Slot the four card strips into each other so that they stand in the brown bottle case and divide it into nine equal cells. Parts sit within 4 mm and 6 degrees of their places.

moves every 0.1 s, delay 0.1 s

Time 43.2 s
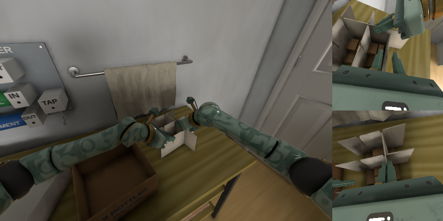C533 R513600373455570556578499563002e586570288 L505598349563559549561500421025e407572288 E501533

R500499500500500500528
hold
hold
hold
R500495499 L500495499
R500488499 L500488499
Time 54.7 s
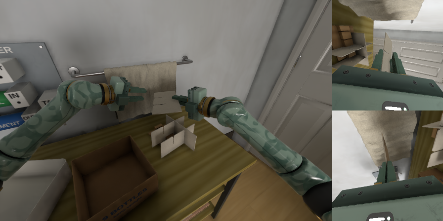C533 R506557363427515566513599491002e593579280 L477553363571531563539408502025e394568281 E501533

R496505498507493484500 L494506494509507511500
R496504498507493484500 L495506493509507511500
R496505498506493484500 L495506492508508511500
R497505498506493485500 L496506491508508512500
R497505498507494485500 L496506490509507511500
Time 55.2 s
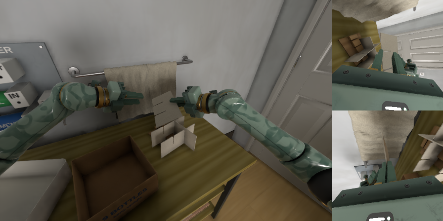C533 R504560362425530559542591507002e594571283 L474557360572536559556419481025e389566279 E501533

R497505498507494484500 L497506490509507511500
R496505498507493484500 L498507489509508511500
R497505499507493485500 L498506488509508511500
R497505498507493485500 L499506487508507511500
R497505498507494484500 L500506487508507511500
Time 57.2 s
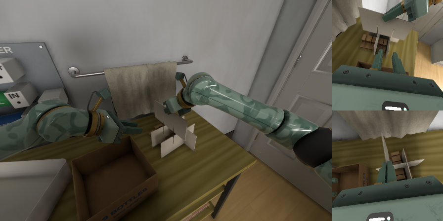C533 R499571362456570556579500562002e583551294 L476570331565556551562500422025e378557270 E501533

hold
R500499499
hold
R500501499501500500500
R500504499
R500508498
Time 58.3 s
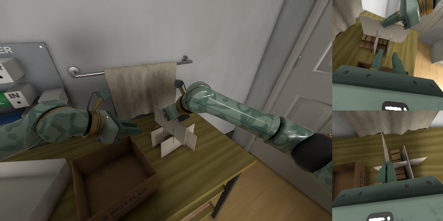C533 R499579361456570556578499562002e584555293 L476570331565556551562499422025e378557270 E501533

R500517499
R500518499
R500518499
R501519500
R501518500
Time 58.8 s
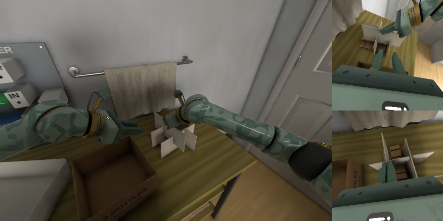C533 R499589361456570556578499562002e584561292 L476570331565556551562499422025e378557270 E501533

R500518499
R500517499
R500516499
R500513500
R500509500
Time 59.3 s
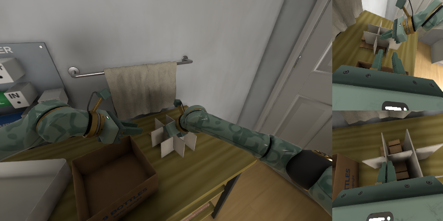C533 R499598361456570556578499562002e584566290 L476570331565556551562499422025e378557270 E501533

R500504499
hold
hold
hold
R500499500500500500528
hold
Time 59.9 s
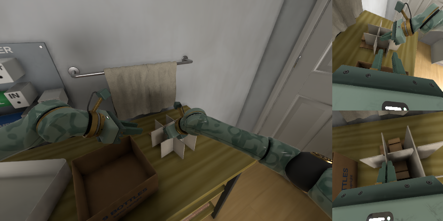C533 R499600361456570556578499562002e583567290 L476570331565556551562499422025e378557270 E501533

hold
hold
R500497499
R500492499
R500485499501500500540
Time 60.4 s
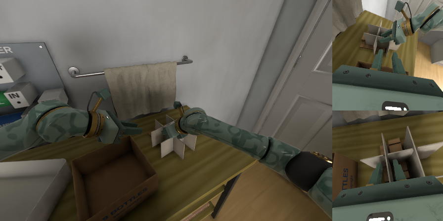C533 R499599361456570556578499562030e583567290 L476570331565556551562499422025e378557270 E501533

R500479500501500500540
R502479501500500500536
R505484503500500501500
R510492507
R515497511501500501500
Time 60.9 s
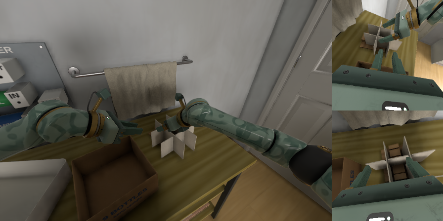C533 R501591362455569557578499562095e585563291 L476570331565556551562499422025e378557270 E501533

R515499510
R512499508501500500500
R507499505
hold
hold
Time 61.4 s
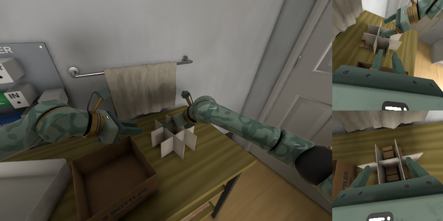C533 R506590367455568558578499562095e587562290 L476570331565556551562499422025e378557270 E501533

R500499499
hold
R500501499
R500504500
R501508500
R500513499
R500517499
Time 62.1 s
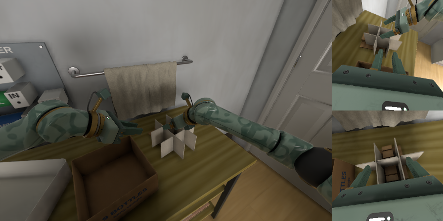C533 R507593367455568558578499562095e587563290 L476570331565556551562499422025e378557270 E501533

R500518499
R500515500
R500511499
R500506499
hold
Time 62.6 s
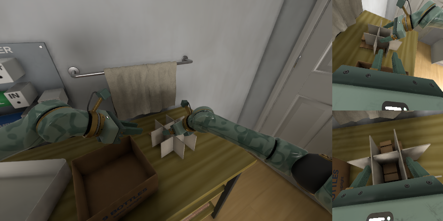C533 R506601367455568558578499562095e587567289 L476570331565556551562499422025e378557270 E501533

hold
R500499500500501500496
hold
R500499500500500500496
hold
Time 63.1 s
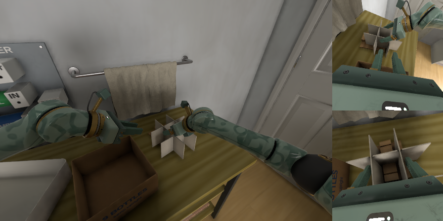C533 R506601367455568558579499562087e587568289 L476570331565556551562499422025e378557270 E501533

R500499499500500500496
hold
R501499499500500500496
hold
R500500500500500500496
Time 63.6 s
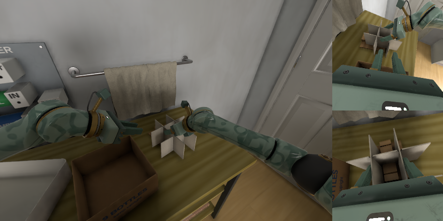C533 R507601367455568558579499562079e587568289 L476570331565556551562499422025e378557270 E501533

hold
R500500499500500500496
R500499499
R500499499500500500496
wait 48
R500497499
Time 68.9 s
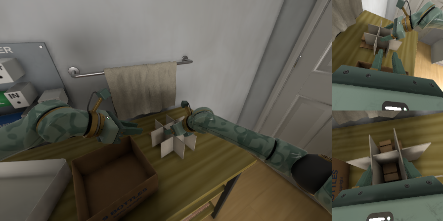C533 R506601367455568558579499562075e587568289 L476570331565556551562499422025e378557270 E501533

R500494499
R500488500
R500483500
R500478499
R500475499
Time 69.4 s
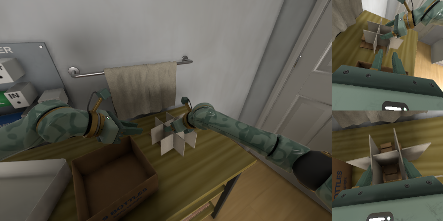C533 R506596367455568558579499562075e587565289 L476570331565556551562499422025e378557270 E501533

R500472499
R500472499
R500471500
R500472500
R500472499
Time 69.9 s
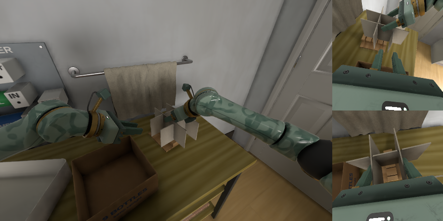C533 R507581367455568558579499562075e588558291 L476570331565556551562499422025e378557270 E501533

R500473499
R500477499
R500482499
R500487500
R500492500
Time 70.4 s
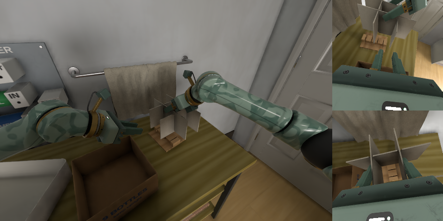C533 R507570367455568558579499562075e587551293 L476570331565556551562499422025e378557270 E501533

R500495499
R500498499
hold
hold
hold
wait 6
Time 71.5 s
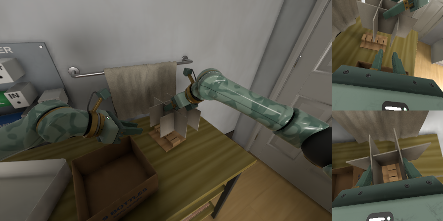C533 R507568367455568558579499562075e587550293 L476570331565556551562499422025e378557270 E501533

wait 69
R498499497 L497499497500501500500
R494499494 L492498494
R489499489 L484497490501502500500
R484499485499500501500 L477496486501504500500
R478499480498500501500 L469495481501505499500
R473499475498500500500 L463494477500505499500
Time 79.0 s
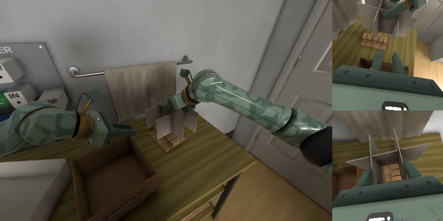C533 R502568363455568558579500562075e586550293 L469569327567556549559500419025e373555263 E501533

R469500472498500499500 L460493475500506499500
R469500471498500500500 L459493475501507499500
R469499471497500500500 L459494475501507499500
R469500470497500500500 L458494474501506499500
R468500470498500500500 L458494474500506499500
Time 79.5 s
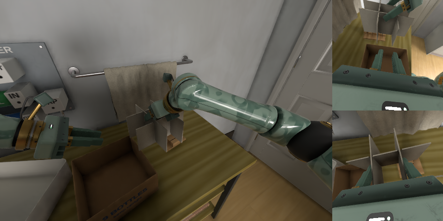C533 R487569349455571555579502561075e578548296 L449566315573554542550500414025e361544237 E501533

R468499470498501500500 L458494475500506499500e500474455
R468499470497501500500 L458493475501507499500
R469500471497500500500 L459493474501507499500
R469500471498500500500 L459494474500507499500
R469500471498500500500 L461494476500506499500
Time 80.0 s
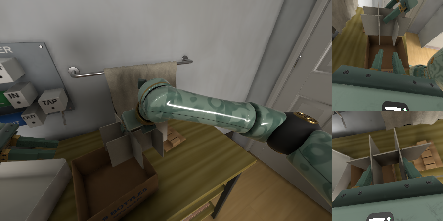C533 R470569333456573552580505560075e564544298 L426563301578552535541500409025e361530213 E501533

R470500472498500500500 L467495479500505499500
R473499475498500500500 L474496483500504499500
R478501479498500500500 L483498489500503500500
R483502483 L490499494500502500500
R489503489499500500500 L496500497
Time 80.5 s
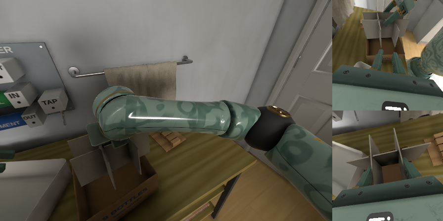C533 R455569320456575550580507560075e550540298 L410561292581550529534500406025e364526204 E501533

R494503494
R498502498
hold
hold
hold
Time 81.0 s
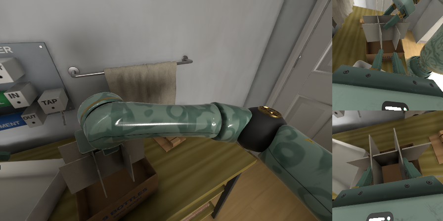C533 R451571317456575549580508559075e546540298 L409561291582550529533500406025e364526203 E501533

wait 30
R500500499
R500502499
R500504499500501500500
R501505500
R501505500500501500500
R501505500
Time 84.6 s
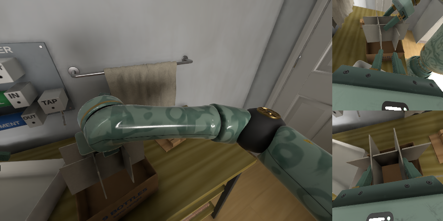C533 R451572317457575550581508559075e546541298 L409561291582550529533500406025e364526203 E501533

R500505499
R500505500
R500505500
R500505500
R501505500
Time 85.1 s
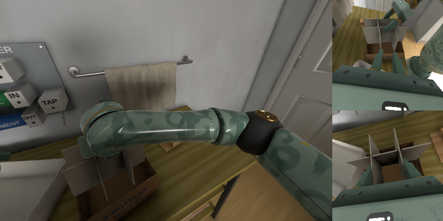C533 R451575317457575550581508558075e546543298 L409561291582550529533500406025e364526203 E501533

R501505501
R501504503
R501502504
R501501503501501500500
R501500501503501500500
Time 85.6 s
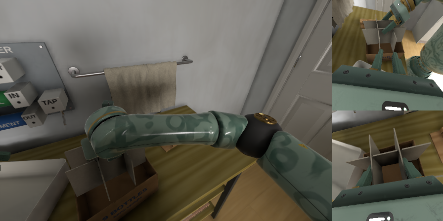C533 R452578318457575550581508558075e547545298 L409561291582550529533500406025e364526203 E501533

R500500498504500500500e500505500
R500500497504500500500
R500501497505500500500
R500500497505500500500
R500501496505500500500
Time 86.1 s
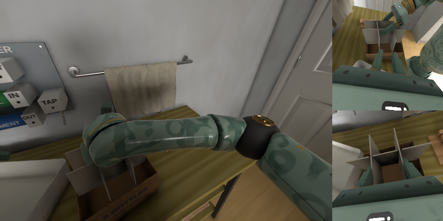C533 R452578318457572555581504558075e546546297 L409560291582550529533500406025e364526203 E501533

R500502496504500500500
R500503497503500500500
R500504498502500500500
R500504498
hold
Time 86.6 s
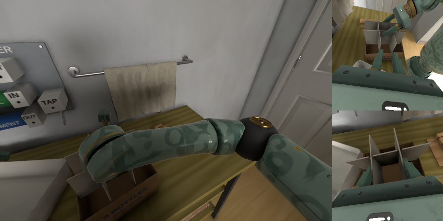C533 R451580316457568560581500558075e546547297 L409560291582550529533500406025e364526203 E501533

hold
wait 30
R500502500
R500507500
R500513499
R501518499500500499500
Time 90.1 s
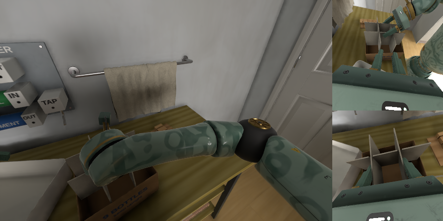C533 R451582316457568560581500558075e546548297 L409560291582550529533500406025e364526203 E501533

R501520500
R500521500
R500522500
R500522499
R501520499
